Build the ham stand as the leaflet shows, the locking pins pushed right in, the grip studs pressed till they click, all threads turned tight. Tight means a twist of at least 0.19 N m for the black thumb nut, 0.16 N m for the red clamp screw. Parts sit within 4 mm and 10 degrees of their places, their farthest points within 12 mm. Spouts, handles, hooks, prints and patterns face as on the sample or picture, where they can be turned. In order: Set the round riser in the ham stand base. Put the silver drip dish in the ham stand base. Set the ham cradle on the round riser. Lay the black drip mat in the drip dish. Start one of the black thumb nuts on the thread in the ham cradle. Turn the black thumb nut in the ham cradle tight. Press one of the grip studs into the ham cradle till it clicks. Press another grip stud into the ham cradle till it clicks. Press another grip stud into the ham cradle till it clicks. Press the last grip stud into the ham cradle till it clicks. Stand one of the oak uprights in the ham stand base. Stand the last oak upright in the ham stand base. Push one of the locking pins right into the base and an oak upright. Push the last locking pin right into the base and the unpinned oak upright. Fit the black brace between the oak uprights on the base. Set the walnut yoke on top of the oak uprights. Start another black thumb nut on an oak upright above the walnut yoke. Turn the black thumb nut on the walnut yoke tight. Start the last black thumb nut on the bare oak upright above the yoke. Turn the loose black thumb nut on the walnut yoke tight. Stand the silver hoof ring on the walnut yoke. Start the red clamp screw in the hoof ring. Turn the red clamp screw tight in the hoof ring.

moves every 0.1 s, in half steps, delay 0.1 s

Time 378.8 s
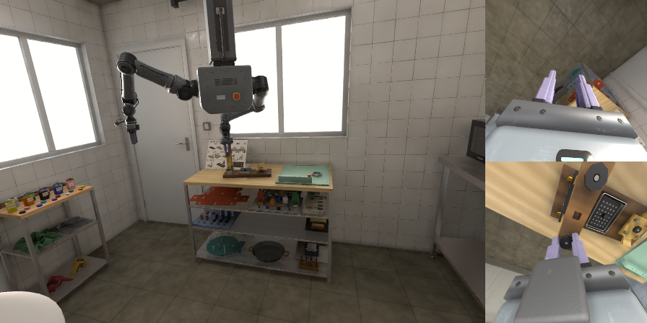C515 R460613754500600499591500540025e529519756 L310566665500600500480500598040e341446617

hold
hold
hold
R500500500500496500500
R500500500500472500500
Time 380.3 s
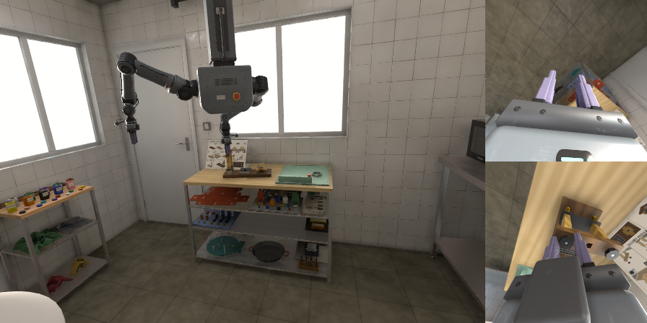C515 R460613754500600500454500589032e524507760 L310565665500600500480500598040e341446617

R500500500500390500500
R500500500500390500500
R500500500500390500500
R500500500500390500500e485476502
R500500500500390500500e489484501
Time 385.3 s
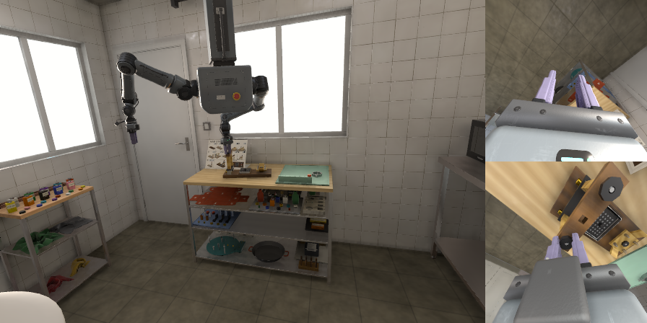C515 R460614754500600500583500556025e528517757 L310566665500600500480500598040e341446617

hold
hold
R500500500500500500510
R500500500500500500507
hold
hold
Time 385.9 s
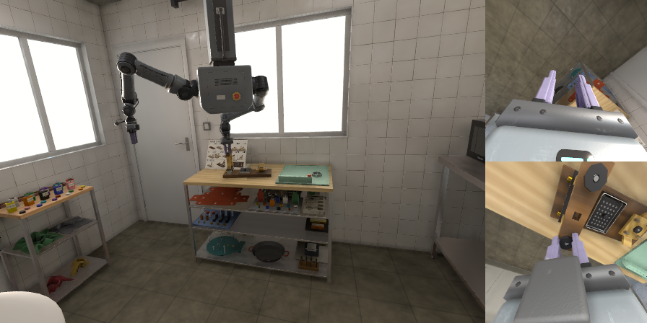C515 R460614754500600500592500540025e529518756 L310566665500600500480500598040e341446617

hold
hold
R500500500500496500500
R500500500500474500500
R500500500500448500500
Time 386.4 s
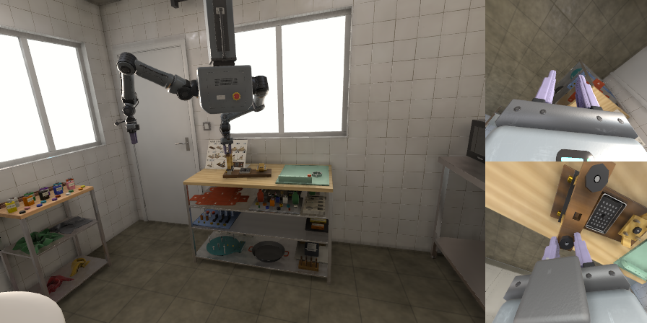C515 R460614754500600500590500543032e528518756 L310566665500600500480500598040e341446617

R500498500500426500500
R500498500500410500500e489470511
R500500500500402500500
R499500502500400500500
R500500500500398500500
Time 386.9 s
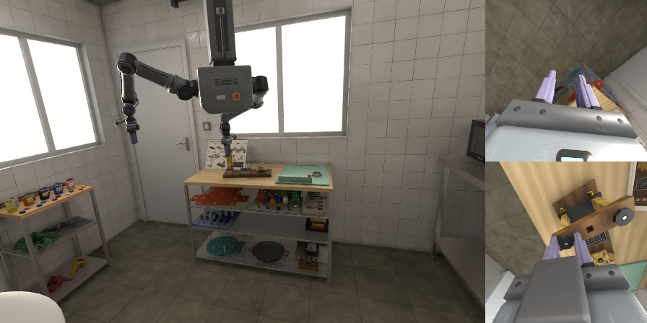C515 R460614754500600500533500594032e526512759 L310566665500600500480500598040e341446617

R500500500500400500500e485468508
R501500498500400500500
R500500500500400500500
R500500500500400500500e479466507
R500500500500402500500
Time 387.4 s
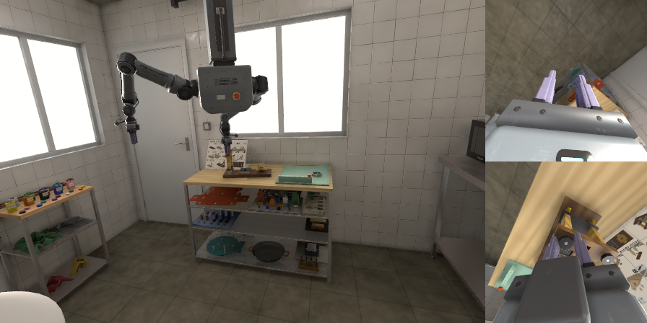C515 R461614754500600500442500582032e522505760 L310566665500600500480500598040e341446617

R500498500500416500500
R500500500500436500486
R500500500500464500500
hold
hold
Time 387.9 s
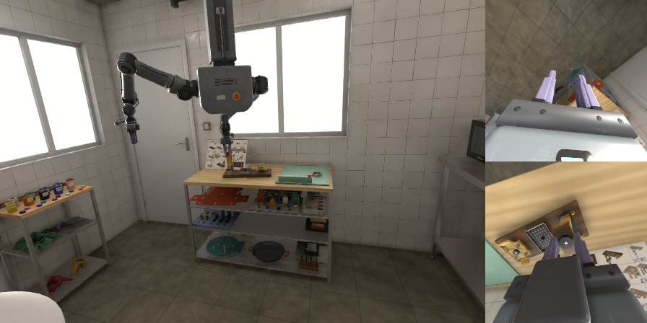C515 R461614754500600500407500536032e518499761 L310565665500600500480500598040e341446617

hold
hold
R499500502500504500500
R499500502500524500500
R500500500500546500490
R500500500500554500500e511514499
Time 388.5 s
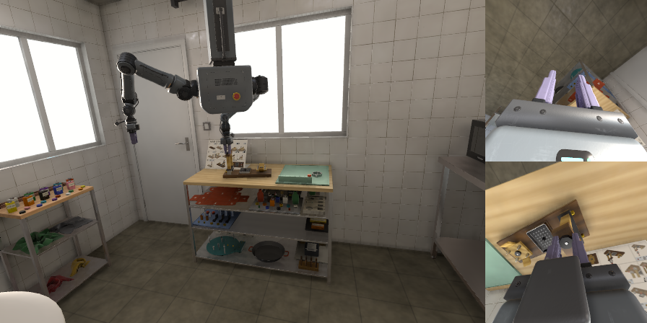C515 R460614754500600500410500543025e519499761 L310566665500600500480500598040e341446617

R500500500499556502500
R499500502499556502500
R499500502500556500500
R499500502500558500500
R500500500500556500500e509516496
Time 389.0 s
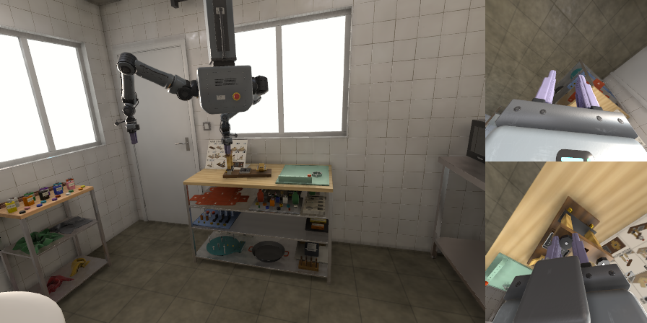C515 R461614754500600500443500582025e522504761 L310566665500600500480500598040e341446617

R500500500500544500500
R500500500500530500500
R500500500500524500500
R500500500500494500500
hold
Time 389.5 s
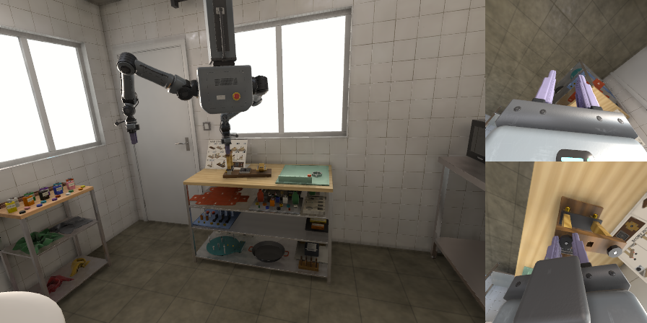C515 R461614754500600500473500596025e524507760 L310566665500600500480500598040e341446617

hold
hold
hold
R500500500500498500500
R500500500500500500510
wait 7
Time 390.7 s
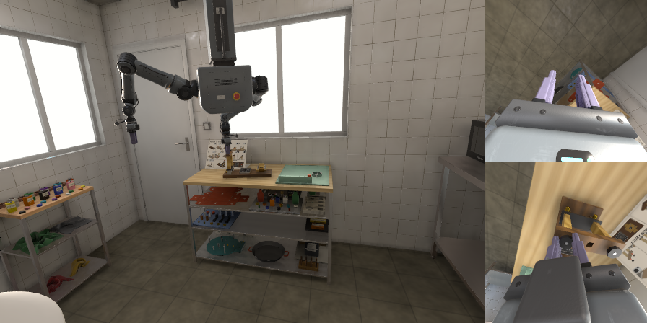C515 R461614753500600500468500595028e524507760 L310566665500600500480500598040e341446617

hold
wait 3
R500480500
R500462500
R508454500500502500500
R519460497500508500540
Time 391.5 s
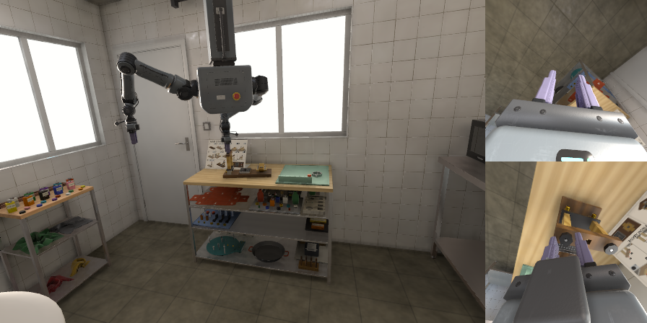C515 R461609754500600500468500595035e524505761 L310565665500600500480500598040e341446617

R543480493500516500540
R568504487500524500540e563498498
R589518485500532500540e579504492
R598524483500536500540
R602528482498538499535
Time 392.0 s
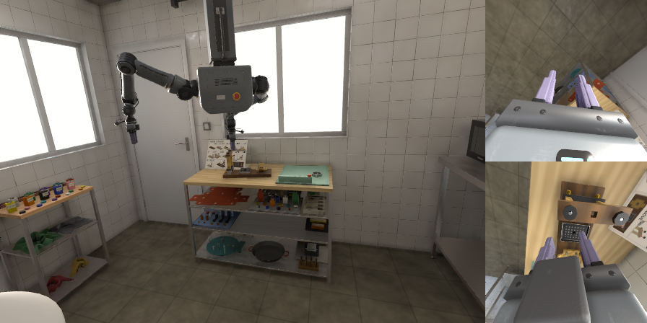C515 R475606751500600500486500599056e539502761 L310565665500600500480500598040e341446617

R603528480498538499500
R602526482500536500500
R602528482500536500500e594502459
R602528484500536500500e589498454
R600528484500536500500e589498447
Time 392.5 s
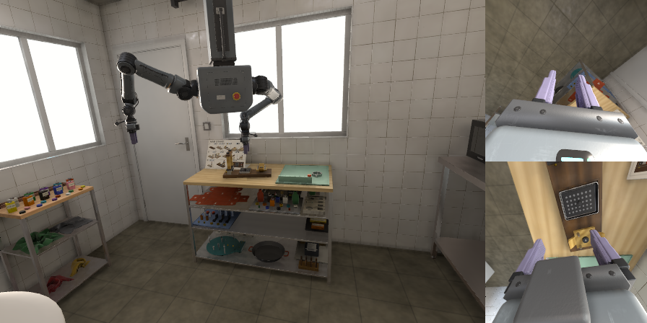C515 R503614746500600500521500598091e566505752 L310566665500600500480500598040e341446617

R602528482500538500500e587496441
R602528482500538500500
R602526484500536500500
R602526484500536500500
R602528482500538500500
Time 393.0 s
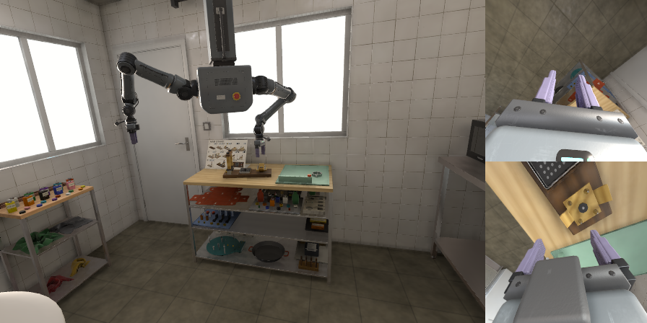C515 R531621742500600500554500584091e589504735 L310565665500600500480500598040e341446617

R600528482500538500500
R602528482500536500500
R602526484500536500500
R602526484500538500500
R600526484500538500500
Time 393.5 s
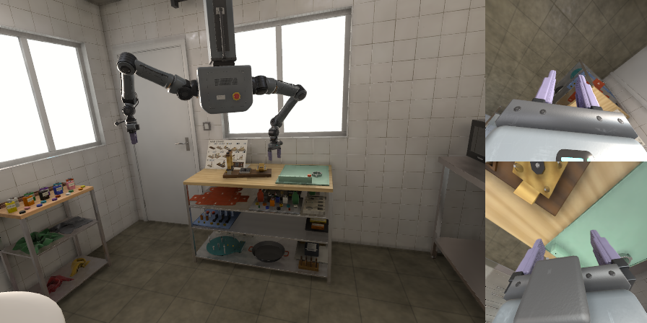C515 R559629737500600499580500560091e603500717 L310566665500600500480500598040e341446617

R600528482501536498500
R602528482501536498500
R602526484500536500500
R602526484502538501500
R600526482502538501500
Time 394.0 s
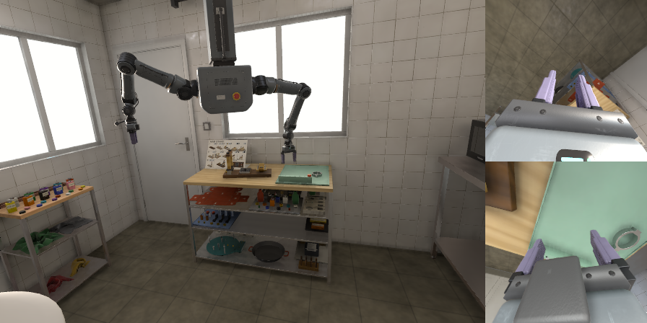C515 R587636732500600499596500529091e607498708 L310566665500600500480500598040e341446617

R600528482500536500500
R602528484500536500500
R600526484500536500500
R602526482501538498500
R600528484501538498500
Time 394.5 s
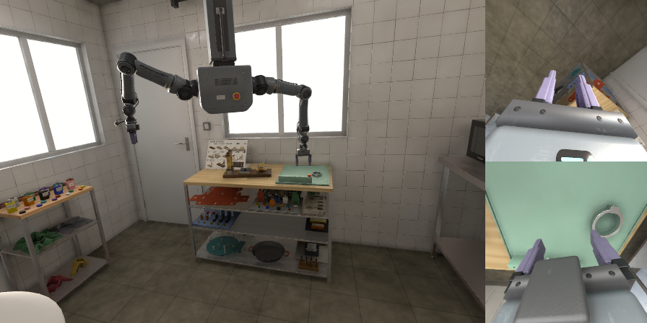C515 R615644727500600500600500493091e607501706 L310566665500600500480500598040e341446617

R591528485500534500500
R580528487500528500500
R554528492500518500500
R526526495501510498500
R509516498
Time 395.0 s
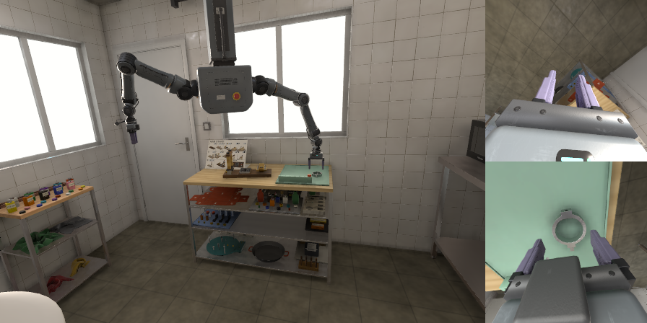C515 R637651724499600500594501466091e603514708 L310566665500600500480500598040e341446617

hold
R501500502
hold
R500502500
R500512500
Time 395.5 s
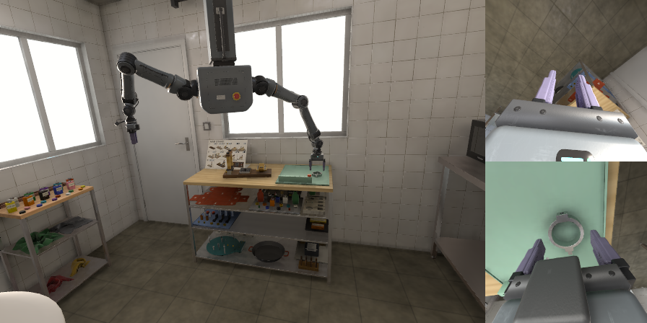C515 R638654723500600500593500464091e602517707 L310566665500600500480500598040e341446617

R499524502
R499536502
R502542501500502500500
R500536500
R498526499
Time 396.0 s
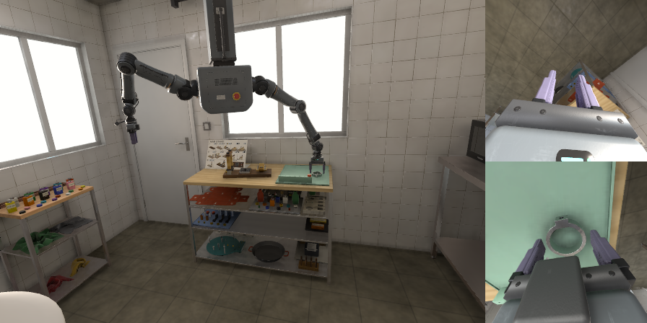C515 R639661724500600500593500463091e596527707 L310566665500600500480500598040e341446617

R500512500
R500504500
hold
R502500501500500500460
R500500500500500500460
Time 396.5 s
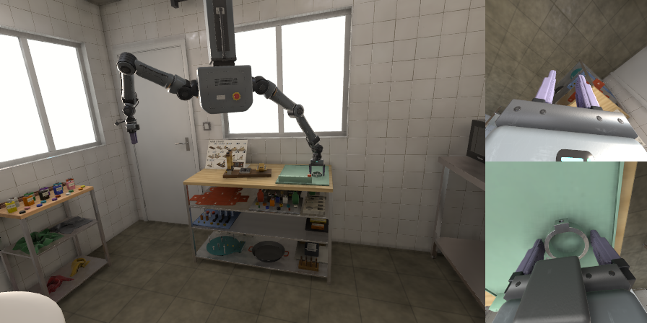C515 R638664724500600500593500463091e593533705 L310566665500600500480500598040e341446617

R500500500500500500460
hold
hold
R500500500500500500460
R500500500500500500490
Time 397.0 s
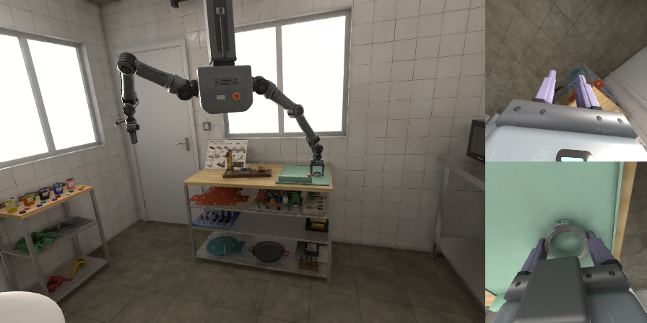C515 R639664724500600500593500463079e593533705 L310566665500600500480500598040e341446617

R500500500500500500490
R500500500500500500490
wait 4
R500480500
R495458503501498502500
R475448510502490507500
R442450513502482515500
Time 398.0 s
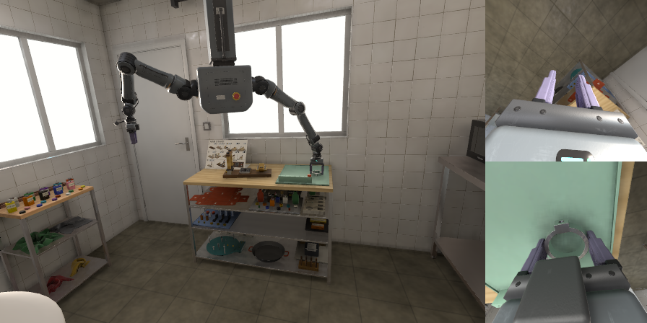C515 R638660724500600501593500464079e597526707 L310565665500600500480500598040e341446617

R407454521504474524500e527430514
R389456526507470527500
R378458529509466529500
R376458529511464530500
R378456531514466531500
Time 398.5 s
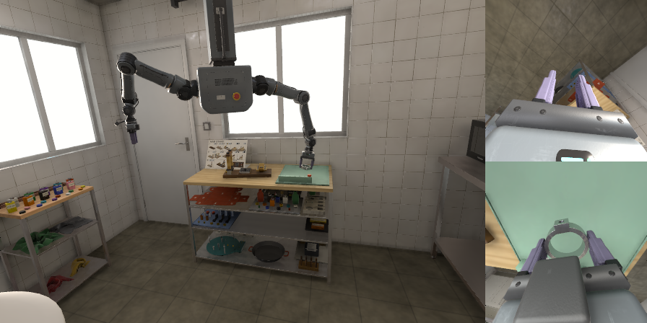C515 R613648730479598503597521488079e605508709 L310565665500600500480500598040e341446617

R378456531514468531500
R376458531517468529500
R376458531519468528500
R378456529521468529500
R380454530523470529500e497498512
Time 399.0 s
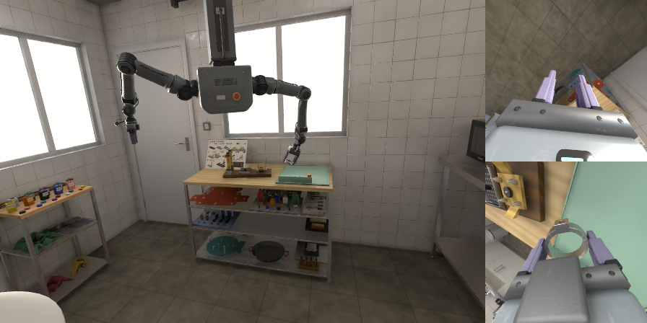C515 R579637738452588507586545523079e607502707 L310565665500600500480500598040e341446617

R380454530525472530500e493502517
R380454530526474528500
R381456528528474528500
R380456530530476529500
R380454530530478527500
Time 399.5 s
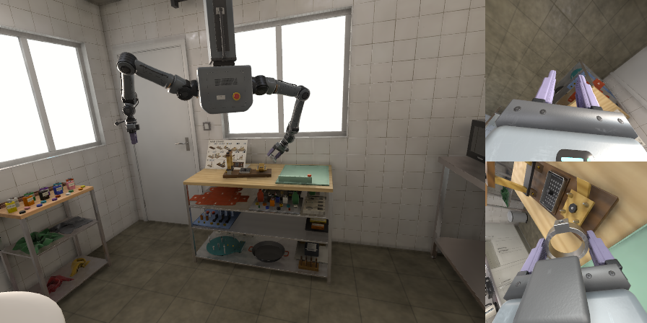C515 R546625746429570510562556556079e605503711 L310566665500600500480500598040e341446617

R381452528530478527500
R383454528532480525500
R383454528534482526500e470532535
R382452530534484526500e465534538
R382452530536486526500e461538537
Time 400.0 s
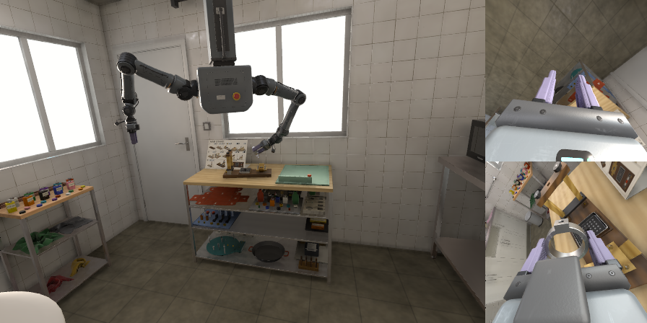C515 R513612753412547511535546581079e599510719 L310565665500600500480500598040e341446617

R385454527536490526500e457542536
R385454527536490526500
R384452529536492526500
R386454529536494526500
R398460524535496524500
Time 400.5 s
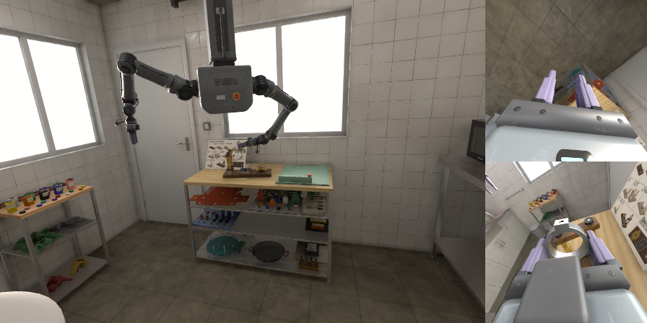C515 R481599761403519513516521596079e586522728 L310566665500600500480500598040e341446617

R411468522530498520500
R440488515521500514500
R466506510512500508500
R489510503
hold
